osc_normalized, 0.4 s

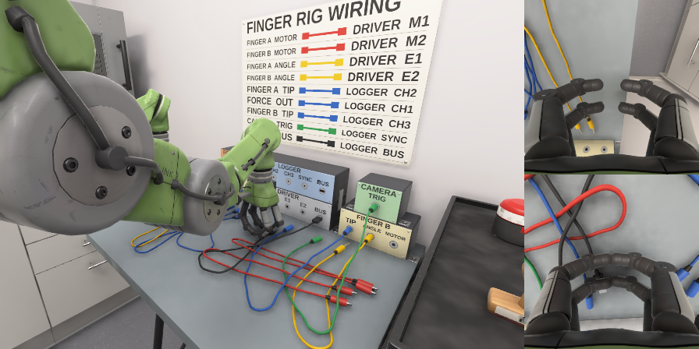R 545 -11 2, 0 0 -100, 8 100 0, 0, tips 18 -6 132, 18 7 132, -18 6 131, -18 -8 127. L 465 311 61, 0 0 -100, 1 100 0, 21, tips 18 18 131, 18 -19 130, -18 -18 131, -18 18 131. Base. Camera 86 -402 370, 73 61 -32, 65 -76 1

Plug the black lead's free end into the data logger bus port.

[0.020, 0.003, 0.037, -0.007, -0.023, -0.007, 1.00, 0.000, 0.000, 0.000, 0.000, 0.000, 0.000, 0.000, 0.000, 0.000, 0.000, 0.010, -0.003, 0.001, 0.002, -0.001, 0.000, 0.000, 0.000, 0.66, 0.000, 0.000, 0.000, 0.000, 0.000, 0.000, 0.000, 0.000, 0.000, 0.000, 0.000, 0.000, 0.000, 0.000, 0.000]
